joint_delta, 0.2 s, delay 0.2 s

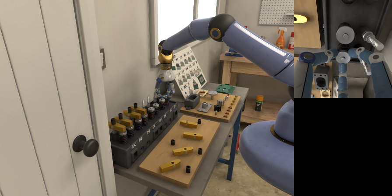R joints 1 53 -23 66 20 64 -1, 632 -137 131, -1 0 -100, 91 -41 0, 24, tips 0 -20 145, 17 11 145, -18 10 145. Torso joints 579. Base. Camera 141 823 594, 49 -77 -40, -85 -52 -3

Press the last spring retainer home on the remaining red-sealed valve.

R500499500497500504501505t500497499i502501499m498501499 B500500500
